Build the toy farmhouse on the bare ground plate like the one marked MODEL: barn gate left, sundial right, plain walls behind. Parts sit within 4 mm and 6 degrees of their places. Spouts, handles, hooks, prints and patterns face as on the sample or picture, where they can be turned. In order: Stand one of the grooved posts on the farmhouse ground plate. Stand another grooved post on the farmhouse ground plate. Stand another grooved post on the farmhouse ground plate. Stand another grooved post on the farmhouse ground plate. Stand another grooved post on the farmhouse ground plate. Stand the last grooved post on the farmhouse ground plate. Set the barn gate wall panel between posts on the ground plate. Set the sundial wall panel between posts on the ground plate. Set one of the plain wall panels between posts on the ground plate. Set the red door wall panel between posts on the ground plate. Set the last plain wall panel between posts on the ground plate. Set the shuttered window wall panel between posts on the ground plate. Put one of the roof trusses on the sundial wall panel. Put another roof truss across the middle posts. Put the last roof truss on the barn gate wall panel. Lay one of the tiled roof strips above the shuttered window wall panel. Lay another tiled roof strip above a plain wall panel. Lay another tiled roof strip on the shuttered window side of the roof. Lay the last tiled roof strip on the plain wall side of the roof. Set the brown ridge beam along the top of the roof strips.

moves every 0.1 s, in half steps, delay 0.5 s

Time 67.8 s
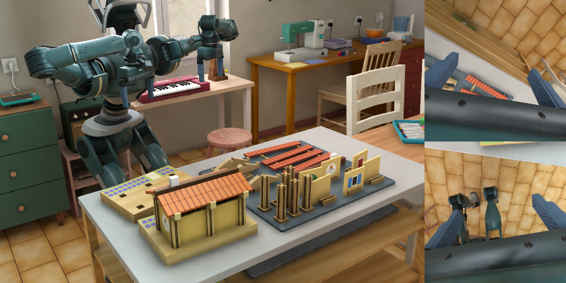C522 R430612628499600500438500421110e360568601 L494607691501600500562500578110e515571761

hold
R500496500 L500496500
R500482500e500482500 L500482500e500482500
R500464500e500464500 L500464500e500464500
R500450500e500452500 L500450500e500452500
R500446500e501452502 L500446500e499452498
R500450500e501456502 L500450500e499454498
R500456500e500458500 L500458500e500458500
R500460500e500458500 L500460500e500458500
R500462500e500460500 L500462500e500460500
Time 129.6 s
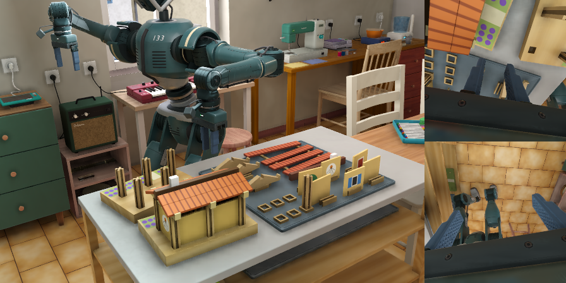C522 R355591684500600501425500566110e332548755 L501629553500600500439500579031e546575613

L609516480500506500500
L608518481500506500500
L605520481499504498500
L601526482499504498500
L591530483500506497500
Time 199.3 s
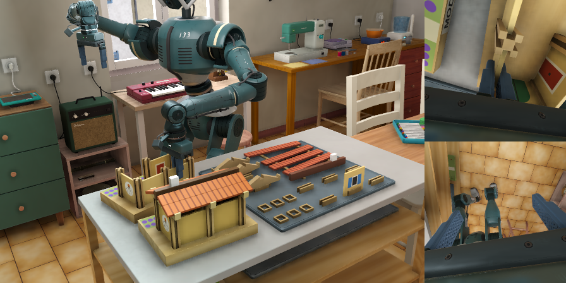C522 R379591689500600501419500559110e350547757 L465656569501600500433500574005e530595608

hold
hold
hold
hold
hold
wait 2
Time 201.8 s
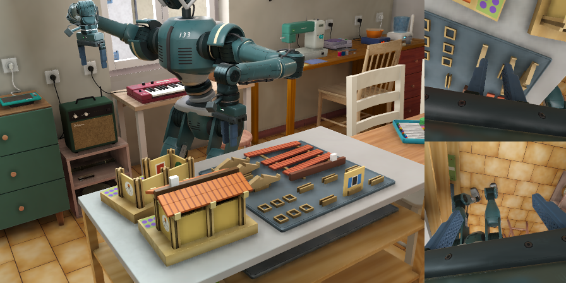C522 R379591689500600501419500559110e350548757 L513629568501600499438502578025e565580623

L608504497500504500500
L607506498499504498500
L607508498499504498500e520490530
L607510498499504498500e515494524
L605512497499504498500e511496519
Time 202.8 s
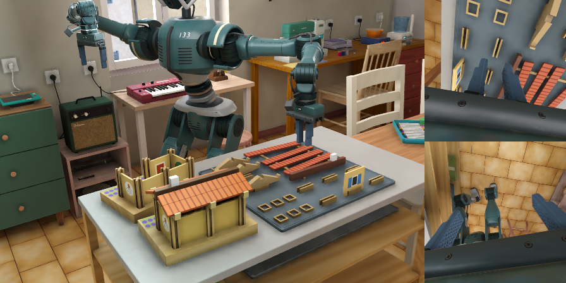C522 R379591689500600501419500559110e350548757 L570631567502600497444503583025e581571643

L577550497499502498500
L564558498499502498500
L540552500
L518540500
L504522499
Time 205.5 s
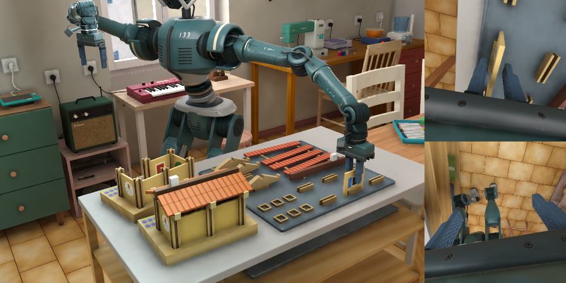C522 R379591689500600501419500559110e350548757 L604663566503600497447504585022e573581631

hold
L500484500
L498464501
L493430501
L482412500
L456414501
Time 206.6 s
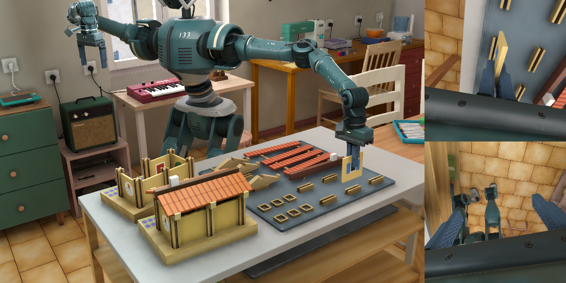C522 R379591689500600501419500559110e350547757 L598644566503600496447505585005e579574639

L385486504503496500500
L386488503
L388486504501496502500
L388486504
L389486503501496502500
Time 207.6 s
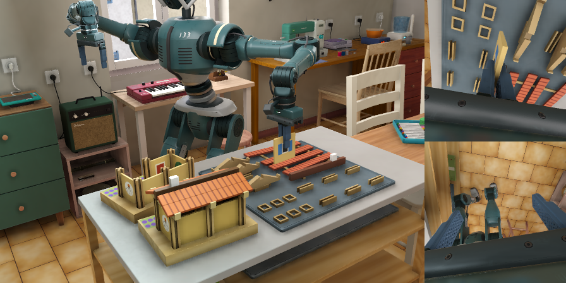C522 R379591689500600501419500559110e350548757 L541632568502600498442503581005e577574636

L389486503501498502500e440512449
L388484504501496502500e437506451
L389484503
L388484501501496502500
L388484501
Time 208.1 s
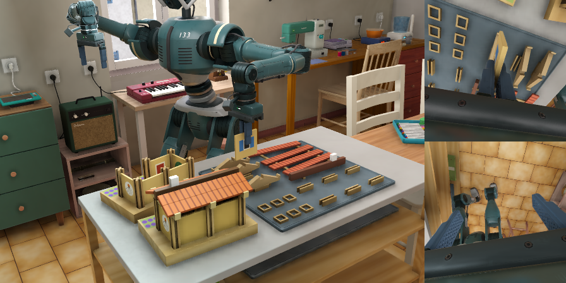C522 R379591689500600501419500559110e350548757 L514628569502600499439502579005e566579623

L389486503498496501500
L388486504498496501500
L388484504
L389486503501498502500
L389486503501496502500
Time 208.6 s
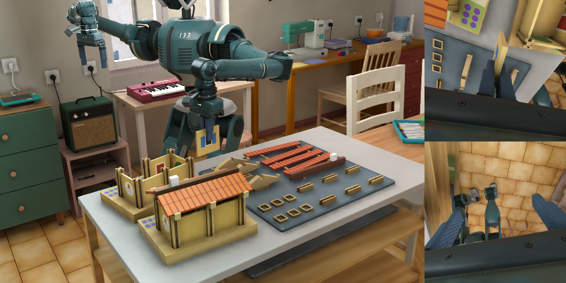C522 R379591689500600501419500559110e350548757 L485624569501600500437501578005e546581611

L389488503
L391492501498496501500
L398504501
L409518501500498500500
L440528501
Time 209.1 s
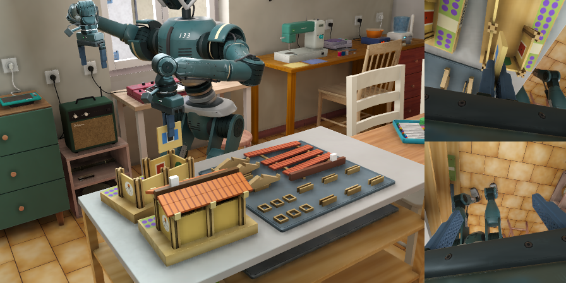C522 R379591689500600501419500559110e350548757 L455620570500600501434500575005e521581604

L472530501498498501500
L494520500
L500508500
L500502500
hold
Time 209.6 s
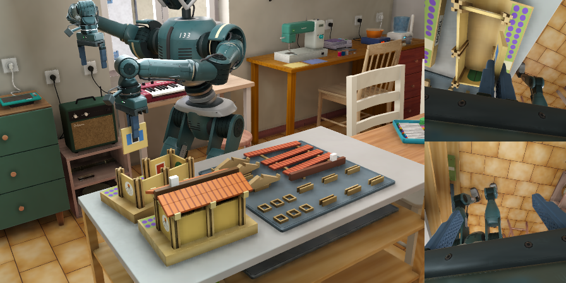C522 R379591689500600501419500559110e350548757 L431622571501600501433500574005e496580606

hold
hold
L501512502502502499500
L501526502
L501536502500500497500
L500532500
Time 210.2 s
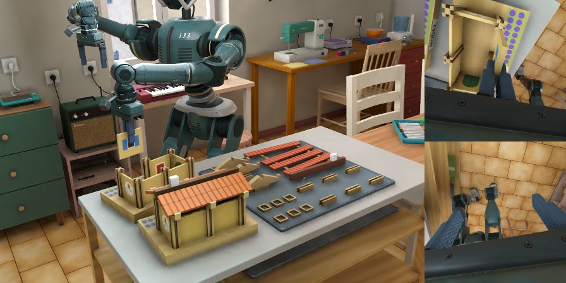C522 R379591689500600501419500559110e350548757 L430625571500600500432500574005e496581606

L500526500
L500520500
hold
hold
hold
L500512500
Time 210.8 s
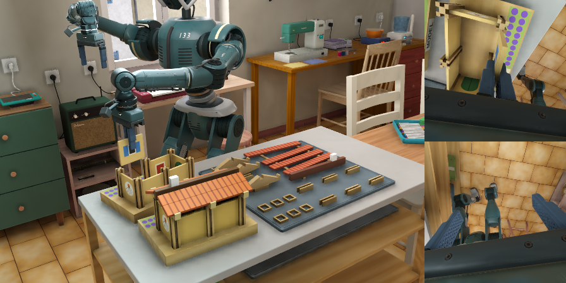C522 R379591689500600501419500559110e350548757 L430632571501600501433500574005e496584607

L500528500
L500548500
L500560500
L500566500
L500564500
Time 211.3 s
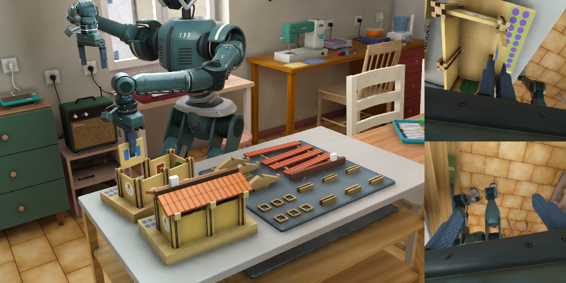C522 R379591689500600501419500559110e350548757 L430635571501600501433500574005e496585607

L500552500
L500538500
L500526500
L500518500
hold
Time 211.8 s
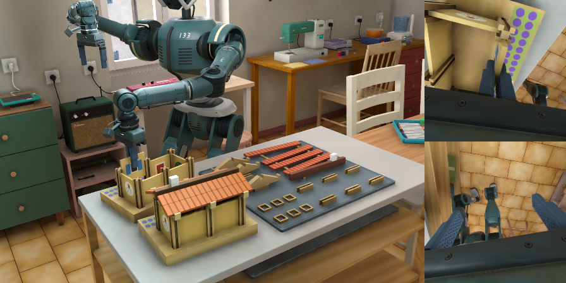C522 R379591689500600501419500559110e350548757 L430651571501600501433500574005e495592608

hold
hold
hold
L500502500500500500511
hold
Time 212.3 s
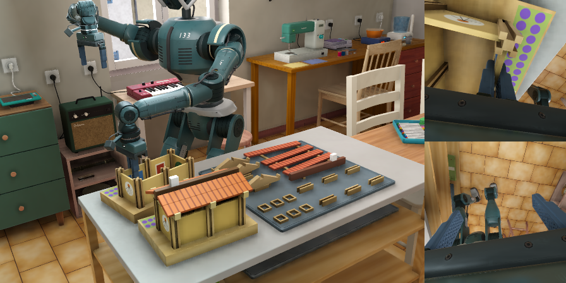C522 R379591689500600501419500559110e350548757 L430656571501600501433500574005e494595609

hold
L500500500
hold
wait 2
L500488500
L500472500
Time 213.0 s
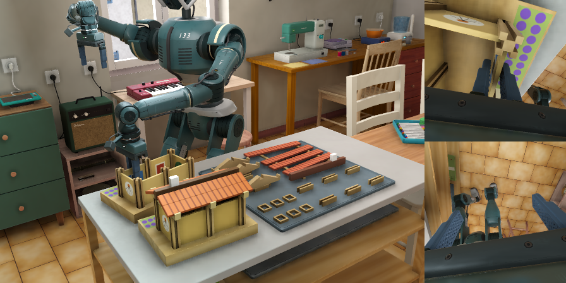C522 R379591689500600501419500559110e350548757 L430656571501600501433500574016e494595609

L500450500
L499434498
L500426500
L500426500
L500442500
L500464500
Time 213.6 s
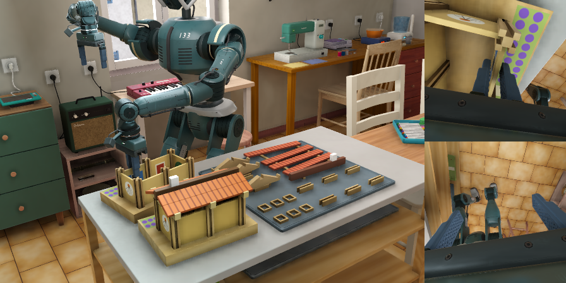C522 R379591689500600501419500559110e350548757 L430651571501600500433500574016e495593608

L500484500
L500494500
hold
hold
B501499501
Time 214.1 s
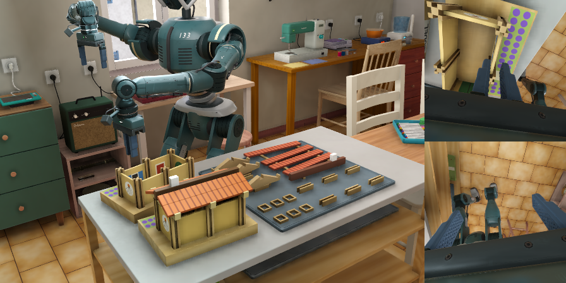C522 R379591689500600501419500559110e350548757 L430635571501600500433500574016e496585607

B503497506
B507492515
B512486526
B517480538
B522476548
B526472556
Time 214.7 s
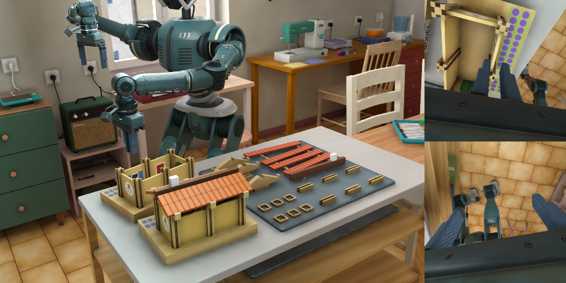C522 R379591688500600501419500558110e349548756 L430634571501600501432500574016e496585607

B530469562
B532466566
B533465569
B533465570
B532466569
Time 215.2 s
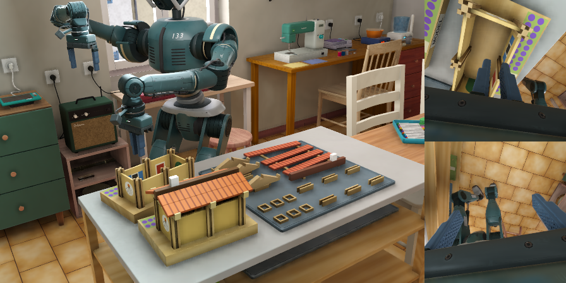C522 R371591673500600501411500546110e332548736 L439634564501600501422500563016e499585609

B531468565
B528470560
B525473554
B521477545
B516482535
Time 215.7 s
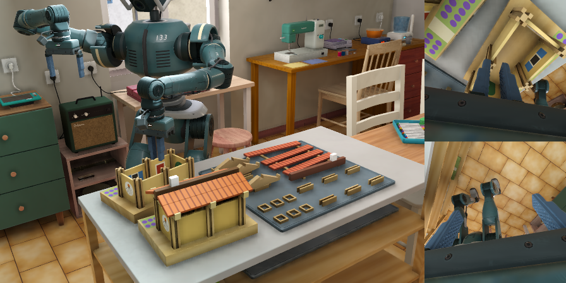C522 R363591641500600501402500520110e310548695 L458634555501600501408500540016e502585614

B511487525
B506493513
hold
hold
hold
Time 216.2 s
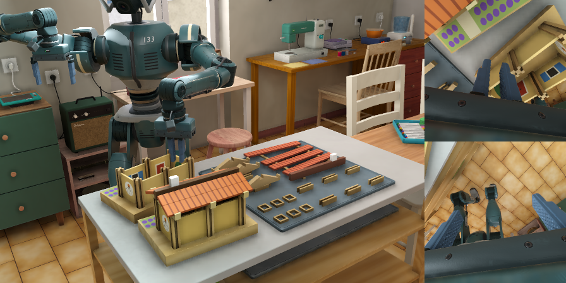C522 R362592621500600501400500504110e300548663 L469634552501600501403500524016e504585618

hold
hold
L507488502500502500513
L521478509500508500500
L549482521500518500500
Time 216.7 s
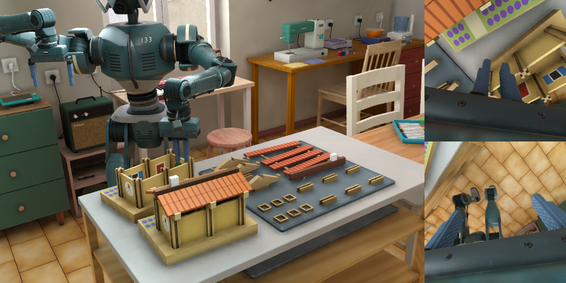C522 R362591619500600501400500502110e299548659 L471634552501600501402500522016e505585618

L575498533500528500500
L592516540501534502500
L597526543500536503500
L599534542498538501500
L599538542500538500500
L597540543500536500500
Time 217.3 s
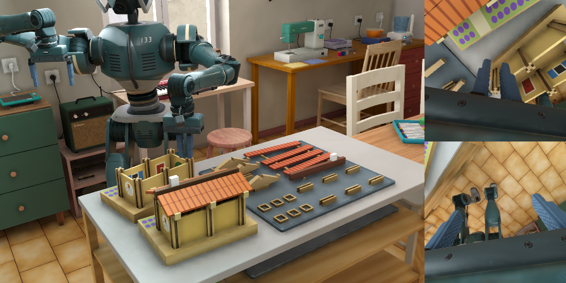C522 R362591619500600501400500502110e299548658 L478631554501600501405501531016e514584622

L596540541500536500500
L596540541500536500500
L592542540500536500500
L584550536500532500500
L570556530500526500500
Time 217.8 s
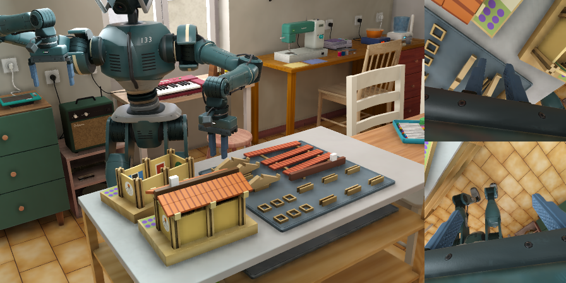C522 R362591619500600501400500502110e299548658 L504639565500600500420500560029e532587637

L545552519500518500500
L521540509
L505524503500502500500
hold
hold
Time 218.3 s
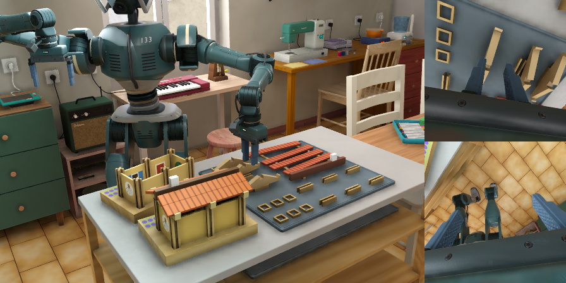C522 R362591619500600501400500502110e299548658 L529652576500600500444500583029e542589650

hold
L502512499499500498500
L503524497
L502540499
L502544499
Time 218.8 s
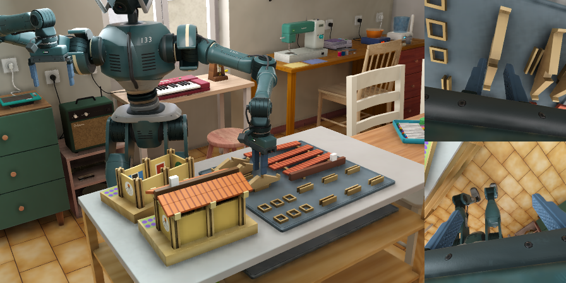C522 R362591619500600501400500502110e299548658 L532658577500600500447500585029e542591651

L500542500499500498500
L500532500
L500518500
hold
hold
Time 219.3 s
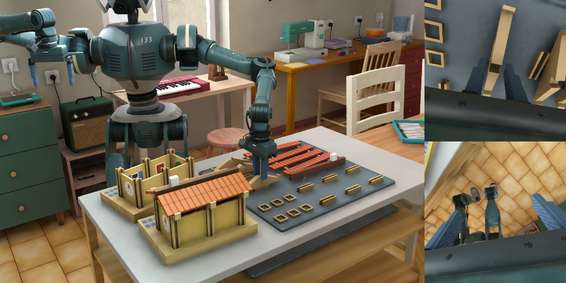C522 R362591619500600501400500502110e299548658 L532666577500600499447501585029e541593650

L500500500
hold
hold
hold
L501500502
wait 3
L500500500500500500471
hold
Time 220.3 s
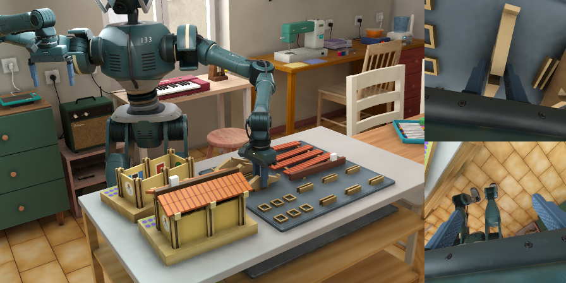C522 R362591619500600501400500502110e299548658 L532670577501600499447502585029e541595650

hold
hold
hold
hold
hold
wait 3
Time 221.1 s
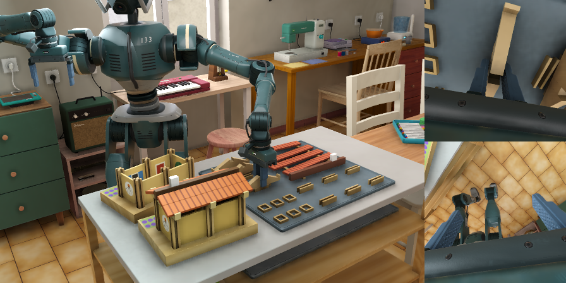C522 R362591619500600501400500502110e299548658 L532670577501600499447502585016e541595650

L500484500
L499464498
L493432498500502500500
L482410497501506502500
L457402490501516502500
L434414485502526499500
L416428479502534499500
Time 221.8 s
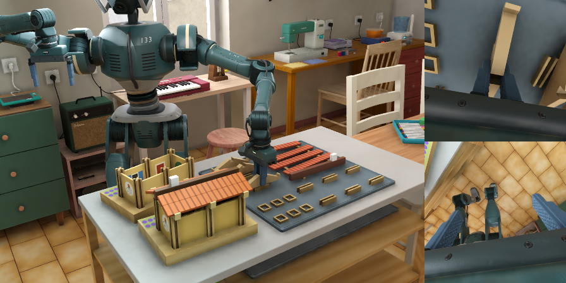C522 R362591619500600501400500502110e299548658 L532665577501600499447502585016e541594651

L407440477500536500500
L401450477501538502500
L401458477501540502500e461484449
L401464477500540500500
L401468477500538500500
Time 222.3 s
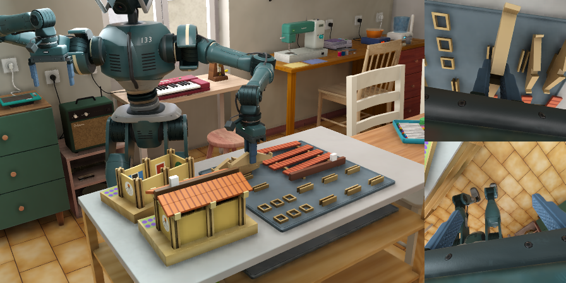C522 R362591619500600501400500502110e299548658 L520644574501600499463501593016e540588647

L401472477500538500500
L401476477500538500500
L402478478500538500500
L401478477500540500500
L401478477500540500500
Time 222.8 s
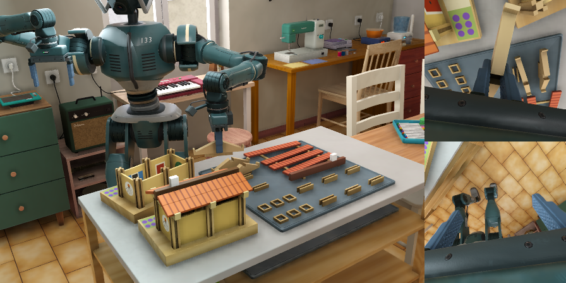C522 R362591619500600501400500502110e299548658 L494633568501600499497501600016e530585634

L401482477500538500500
L401484477498538501500
L401488477498540501500
L403492475500540500500
L403500475500538500500
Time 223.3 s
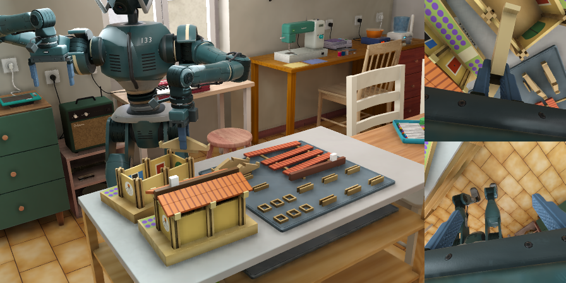C522 R362591619500600501400500502110e299548658 L467627562501600500533500595016e513582622

L407516477498536501500
L418530481498532501500
L448538489498520501500
L478536495500508500500
L496524498500502500500
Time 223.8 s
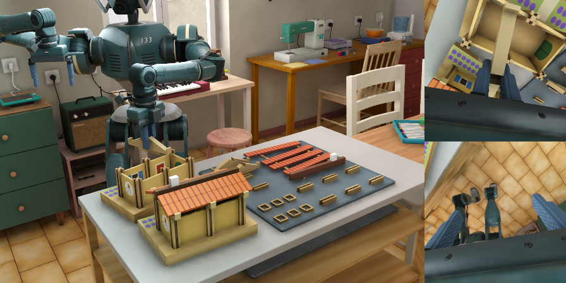C522 R362591619500600501400500502110e299548658 L441624556500600500564500577016e489579614

hold
hold
hold
hold
L500512500
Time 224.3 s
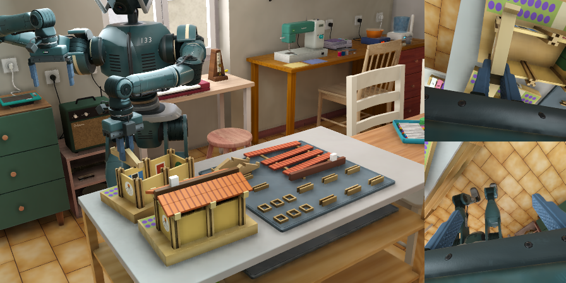C522 R362591619500600501400500502110e299548658 L429633554500600500575500566016e476582613

L500524500
L500534500
L500532500502498499500
L500526500
L499520498500500500500
L500518500
L500514500
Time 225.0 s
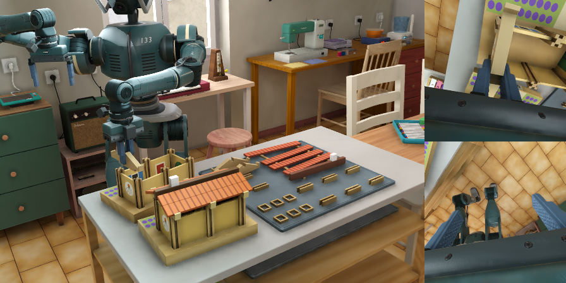C522 R362591619500600501400500502110e299548658 L429636553500600500575500566016e476584613

L500508500
hold
hold
L500502500500500500510
hold
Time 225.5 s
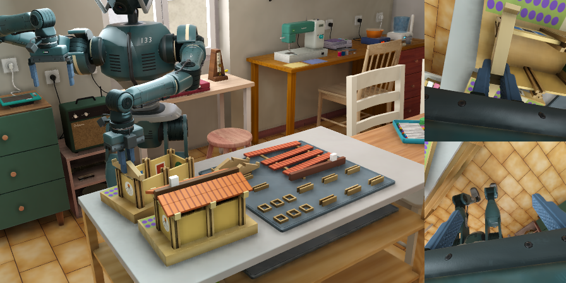C522 R362591619500600501400500502110e299548658 L429642553500600500575500566016e475586613

hold
hold
hold
hold
L500484500500500500504
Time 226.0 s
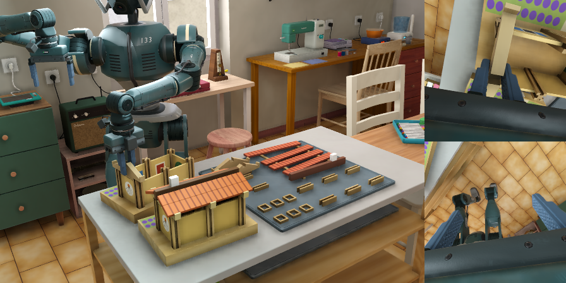C522 R362591619500600501400500502110e299548658 L429643553500600500575500566026e475587613

L500462500
L506432500500498500500
L515414508500492500500
L538424520500480500500
L563450533500470500500
L576482540502464499500
L578502541502462499500
